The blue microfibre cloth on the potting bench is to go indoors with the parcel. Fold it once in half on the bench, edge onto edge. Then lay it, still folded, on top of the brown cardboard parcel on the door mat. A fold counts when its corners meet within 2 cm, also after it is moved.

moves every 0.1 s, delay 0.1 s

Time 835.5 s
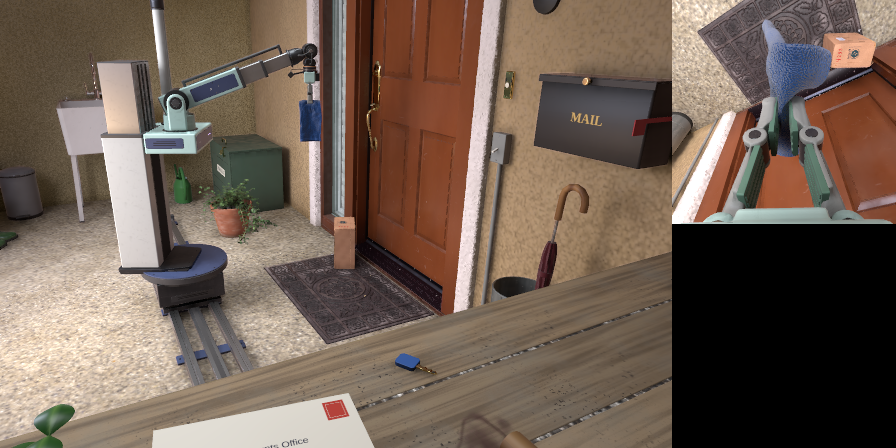C520 R475567866500600500500500600008e452519861

R500529500e500529500
R500530500e500530500
R500530500e500530500
R500529500e500529500
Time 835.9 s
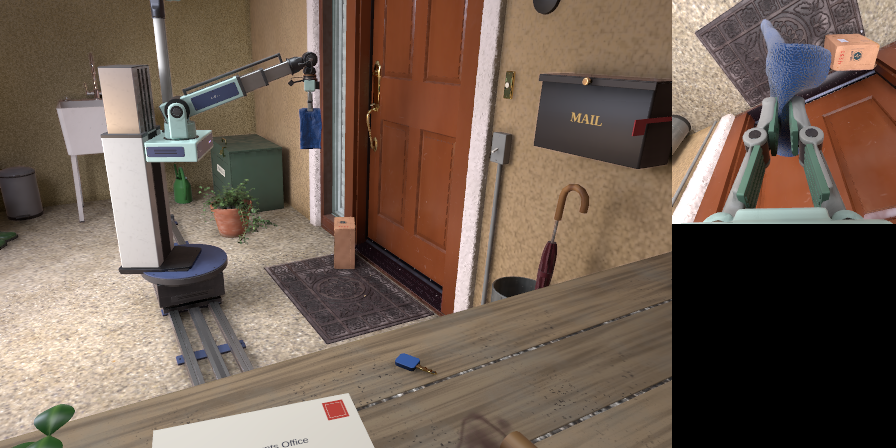C520 R475577866500600500500500600008e452528861

R500528500e500528500
R500528500e500528500
R500527500e500527500
R500526500e500527500
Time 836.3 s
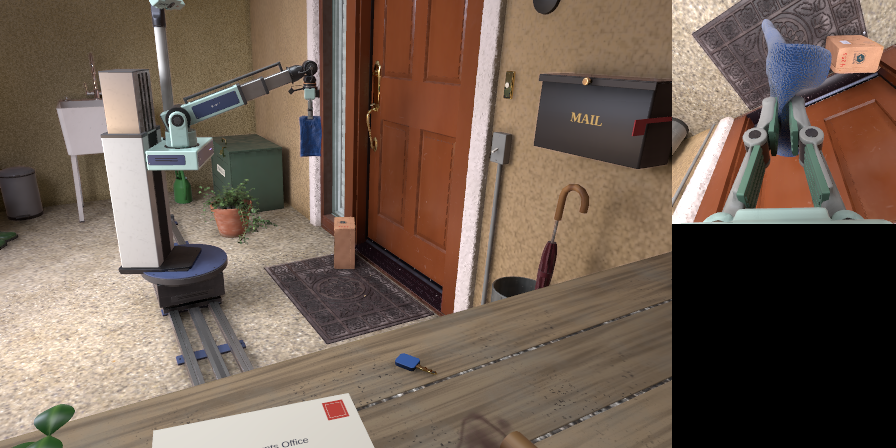C520 R475586866500600500500500600008e452538861

R500527500e500527500
R500527500e500527500
R500527500e500527500
R500527500e500527500
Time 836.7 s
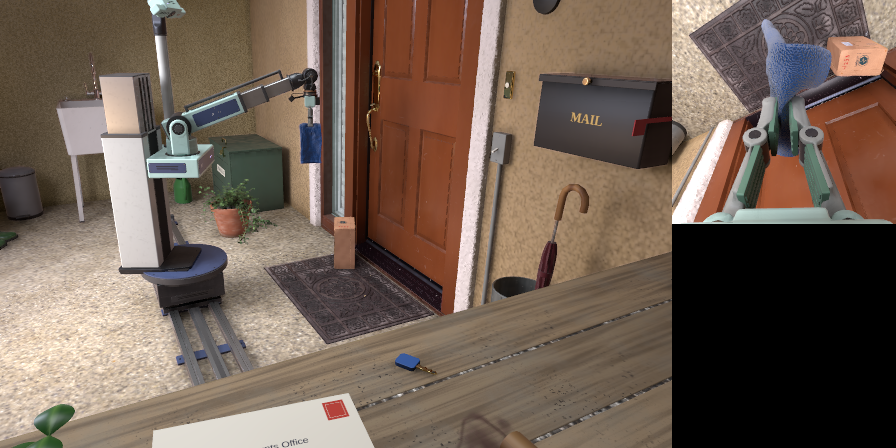C520 R475595866500600500500500600008e452547861

R500526500e500526500
R500523500e499523500
R500517500e500518501
R500511500
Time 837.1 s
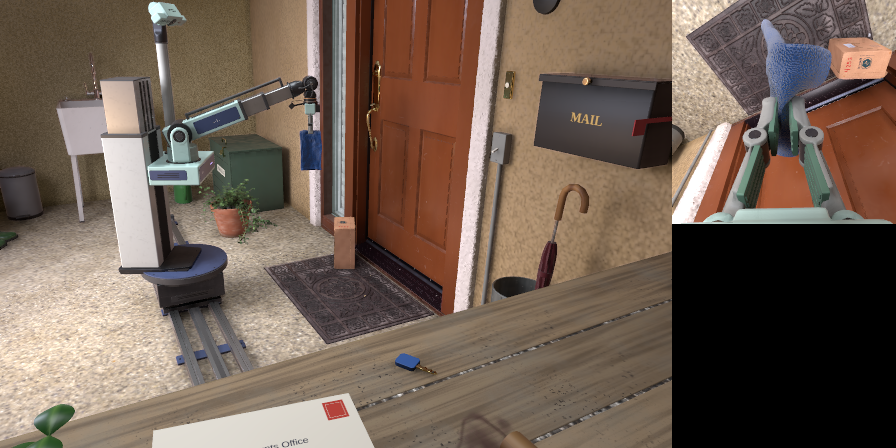C520 R475604866500600500500500600008e452555861

hold
hold
hold
R504509505
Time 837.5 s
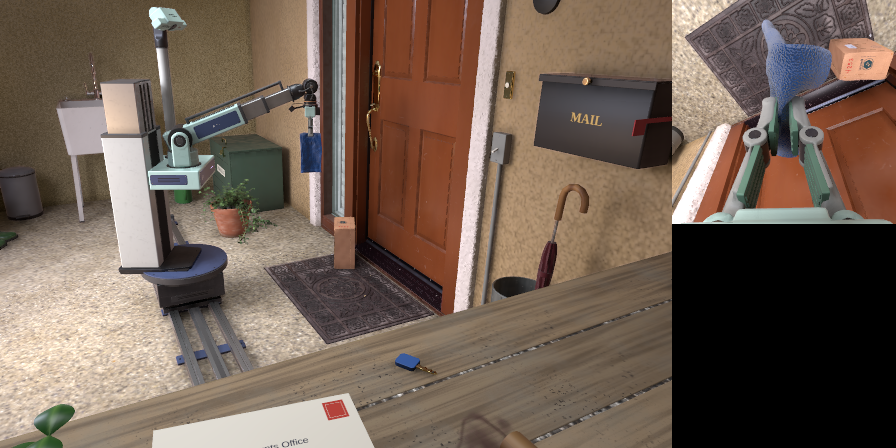C520 R475606866500600500500500600008e452558861

R508518510
R515533517
R520543523
R525551527
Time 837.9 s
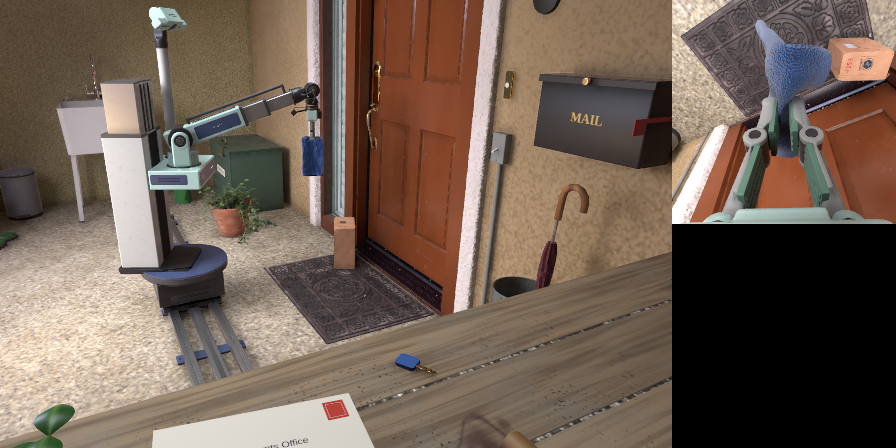C520 R478612869500600500500500600008e454562863

R527554529
R527556530500500500500
R527556530
R527557530
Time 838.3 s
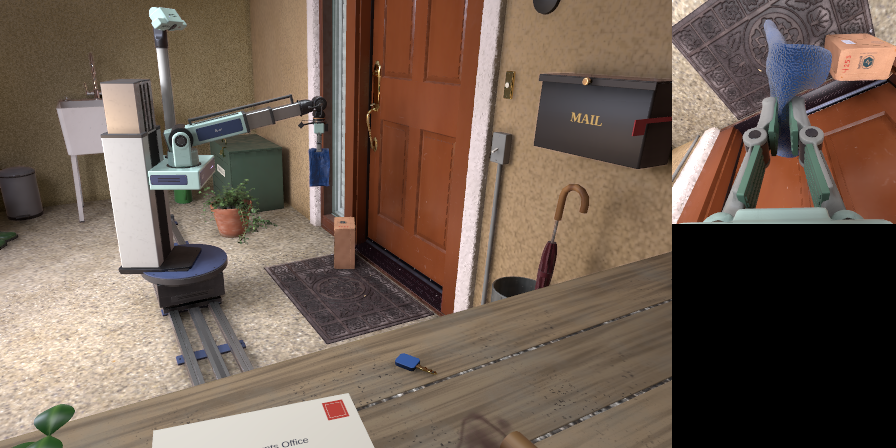C520 R487630879500600500500500600008e462576871

R527556530
R527556530
R527556530
R527556531
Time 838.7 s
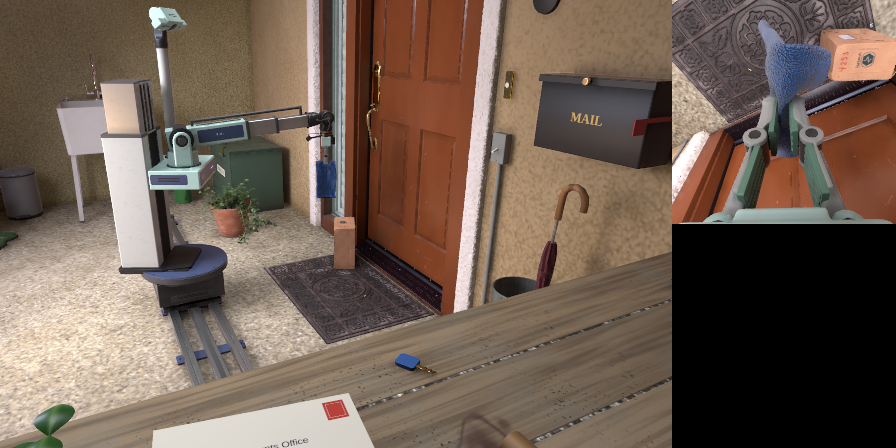C520 R496649889500600500500500600008e471592880

R527557530
R527556530
R527556530
R527556530
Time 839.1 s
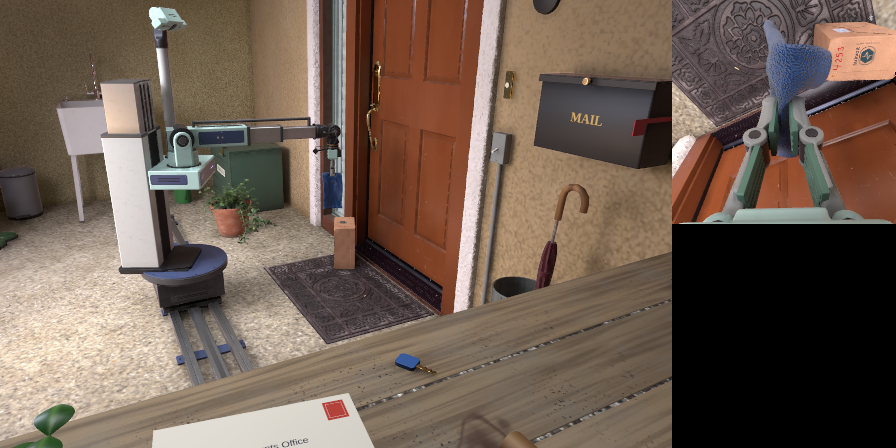C520 R504667899500600500500500600008e480608890

R527556530
R527557530
R527557530
R524556528
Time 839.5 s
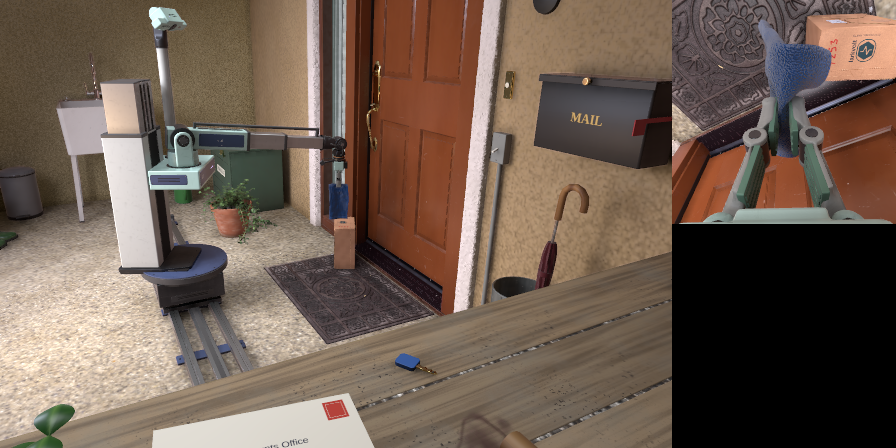C520 R513686909500600500500500600008e489624899

R521555525
R516554522500500500500
R513552519
R510544515
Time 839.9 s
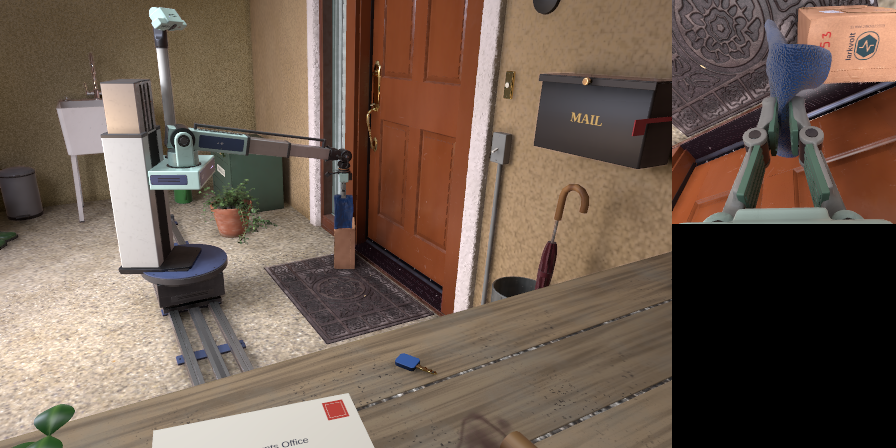C520 R519704917500600500501500600008e496641907

R507535511
R504521506
hold
hold
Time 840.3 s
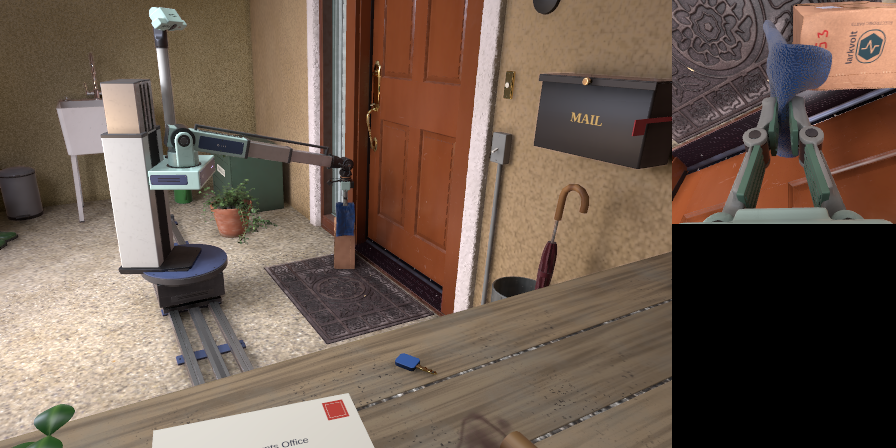C520 R522715921500600500501500600008e499652911

hold
hold
hold
R501502511
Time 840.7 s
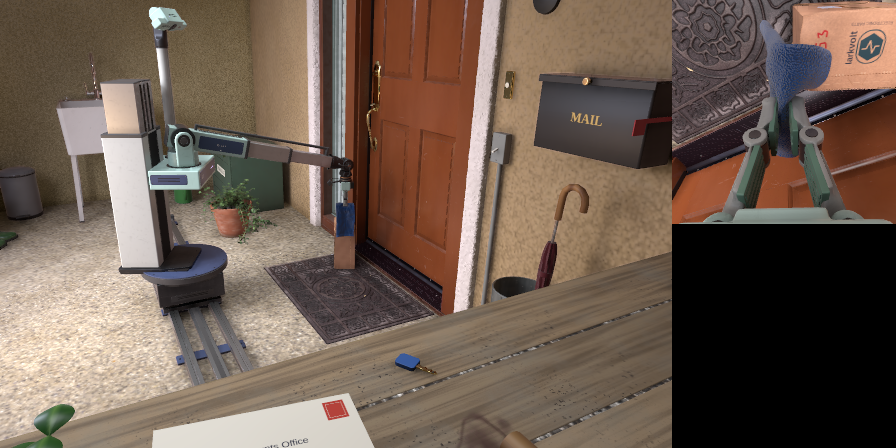C520 R522715921500600500501500600008e499653911

R501504522
R502507535
R502510543
R502513547
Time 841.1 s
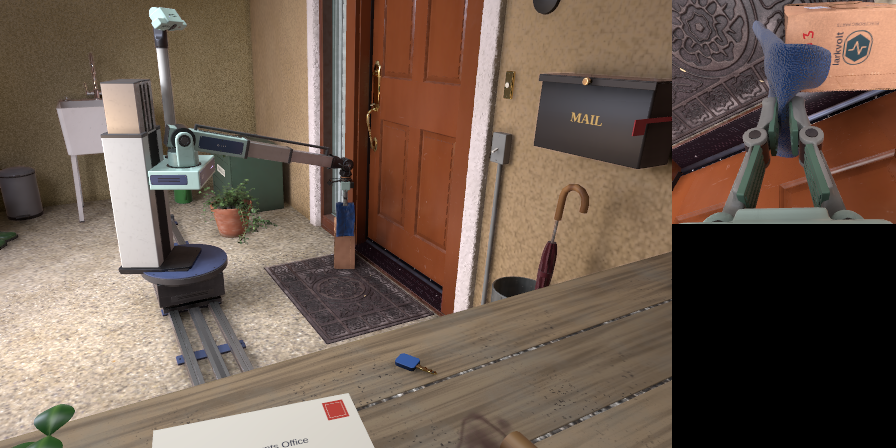C520 R522717928500600500501500600008e500654916

R502516549
R501519548
R501522547
R501525545
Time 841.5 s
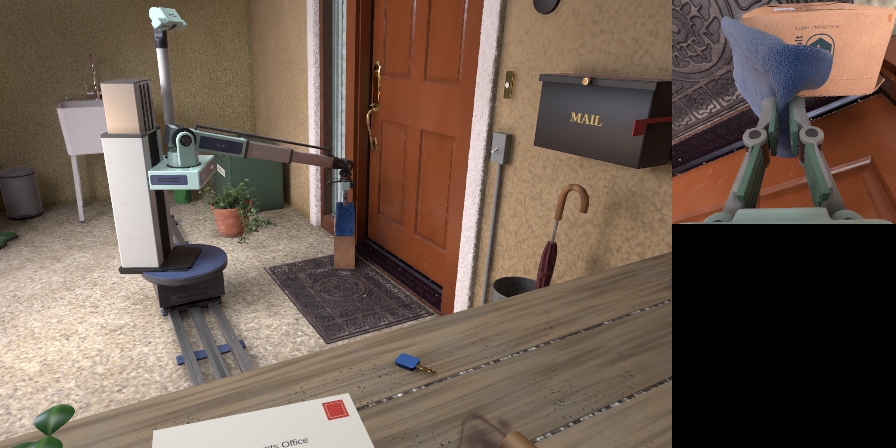C520 R522722944500600500501500600008e501658931

R501526543
R501526541
R501526538
R501527535
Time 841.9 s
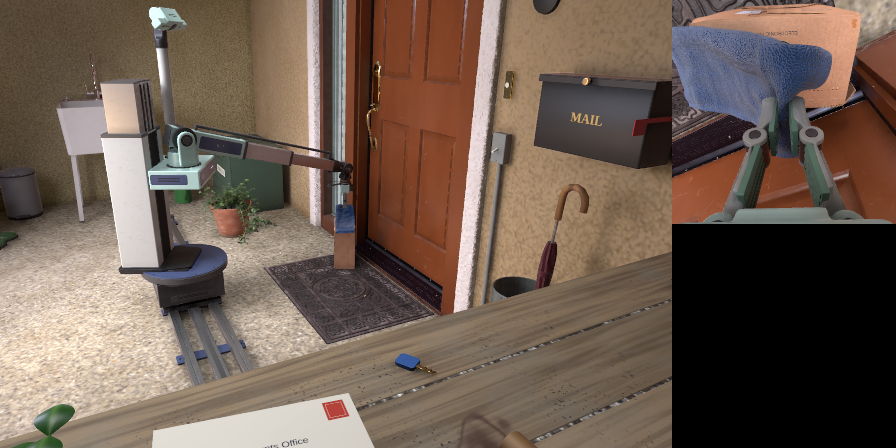C520 R522730958500600500501500600008e502666944

R501528533501499500500
R501527530
R500525528
R501523524
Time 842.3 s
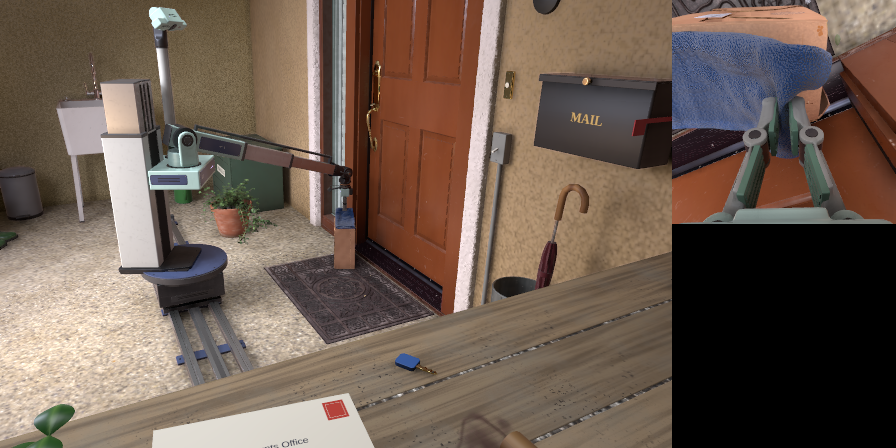C520 R522739969500600500500500600008e503674954

R501523521
R500521517
R500519514
R500516509
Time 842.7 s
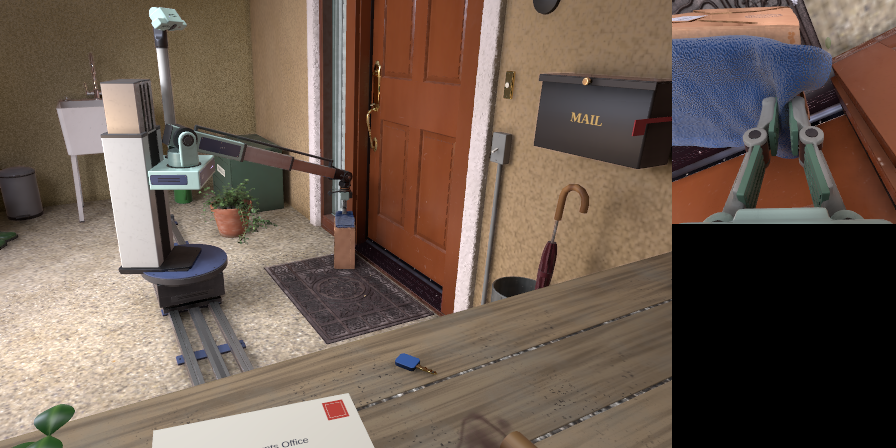C520 R522747975500600500500500600008e503681961

R500514505
R500510501
hold
hold
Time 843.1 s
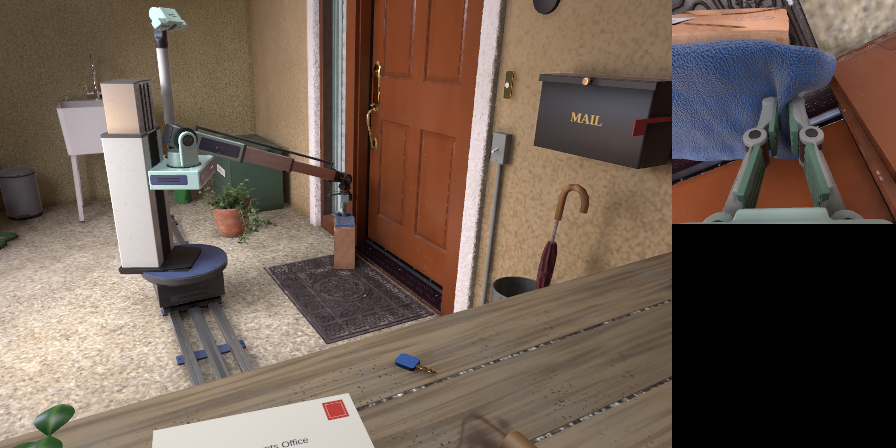C520 R522751977500600500500500600008e503685963

R500502499500500500504
R500502498500500500510
hold
R500502497500500500519
R500502497
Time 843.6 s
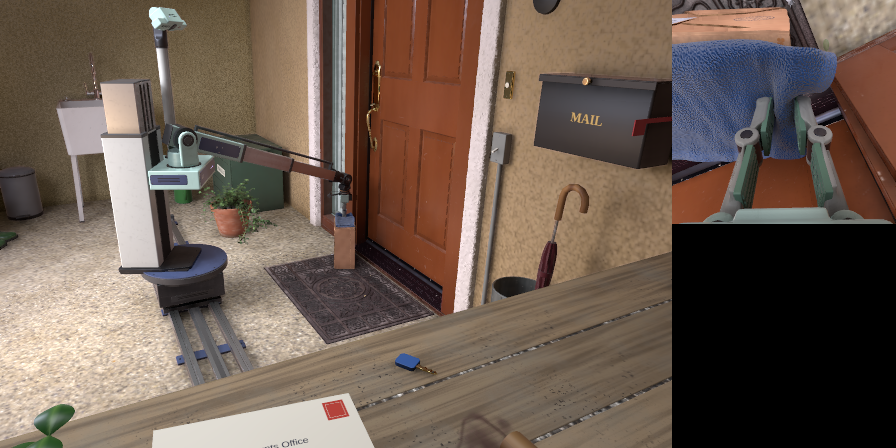C520 R522751977500600500500500600022e503686963

R500501497500500500509
R500501497
R500501497
hold
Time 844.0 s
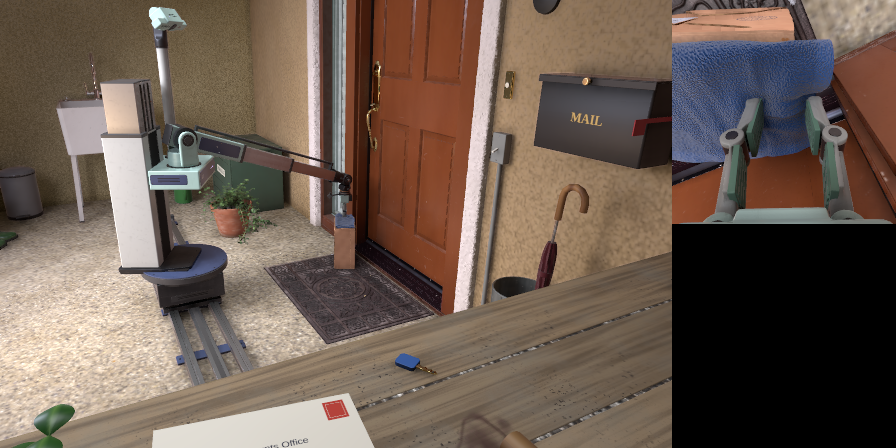C520 R522751976500600500500500600036e503686962

R500500499
R500492500
R500482500
R499471499
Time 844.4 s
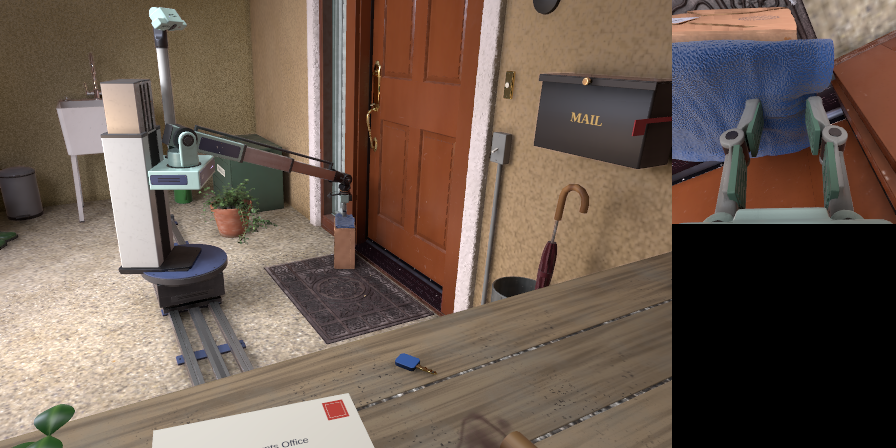C520 R522750976500600500500500600037e503685962

R497464497500500500511
R490460492
R482459487500500500525
R472459480
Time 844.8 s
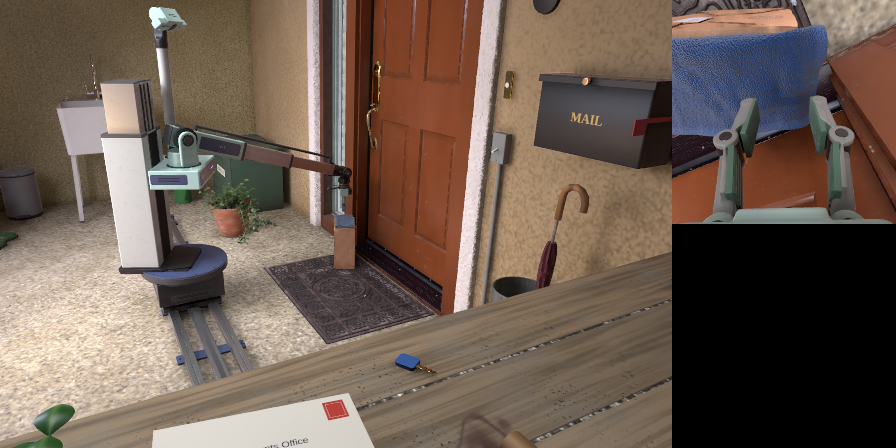C520 R521739974500600500500500600054e502676961

R466458475500500500515
R462458472
R462458471500500500518
R463459472
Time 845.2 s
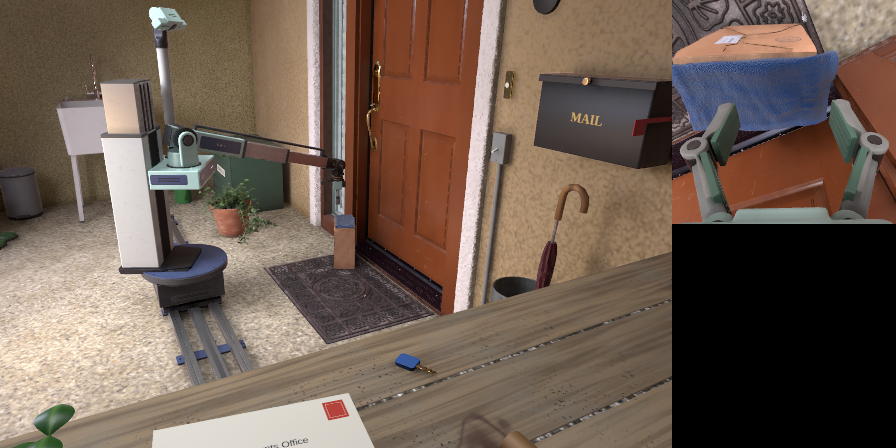C520 R510725966500600500500500600080e492663953

R465461474499500500509
R470468478
R477476484
R486486490
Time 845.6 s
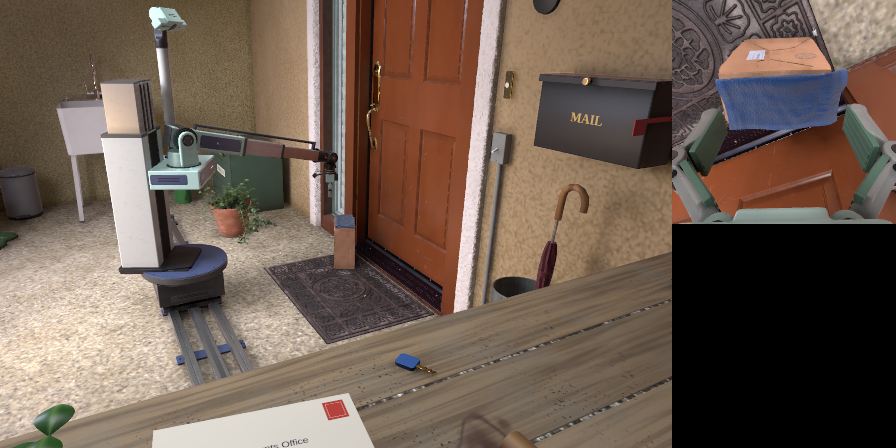C520 R499713958500600500500500600096e480651944

hold
hold
R500500500
hold
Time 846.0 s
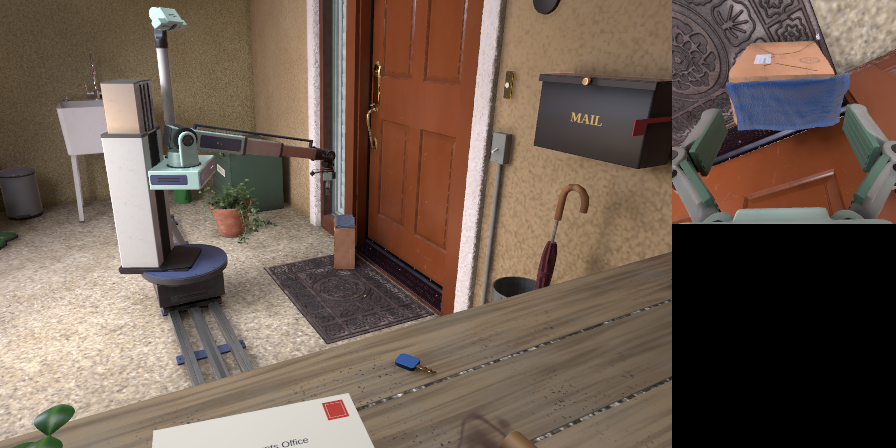C520 R497710956500600500500500600096e476648942

hold
hold
hold
hold
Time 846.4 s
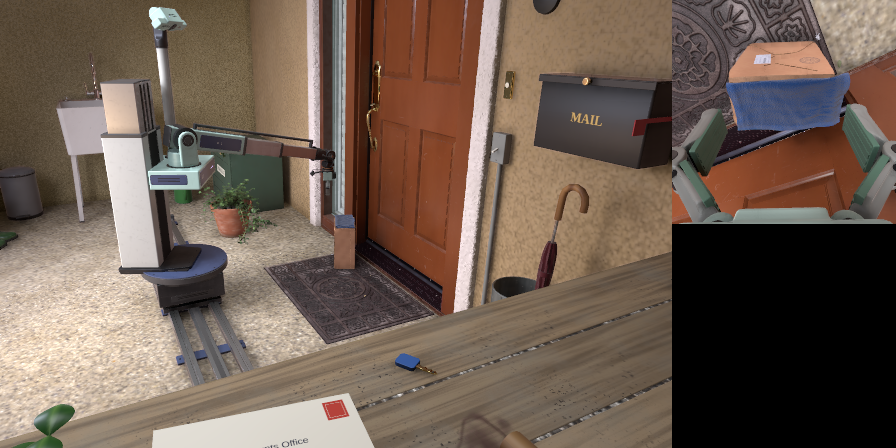C520 R497710956500600500500500600096e477648942

hold
hold
hold
hold
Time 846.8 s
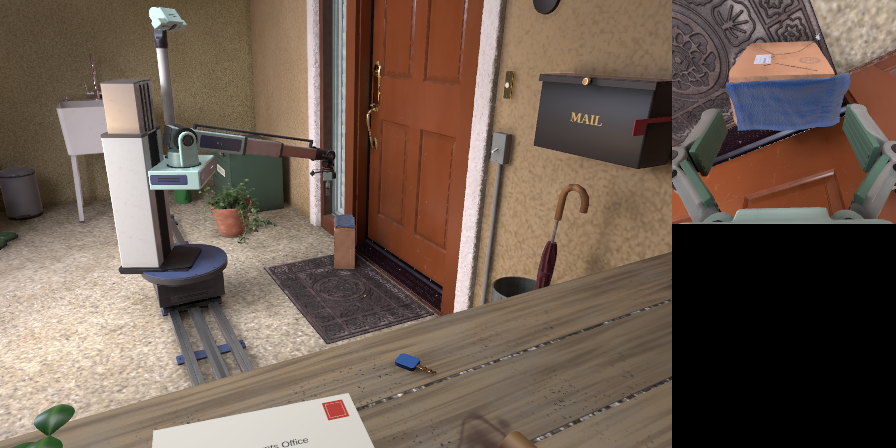C520 R497710956500600500500500600096e477648942

done
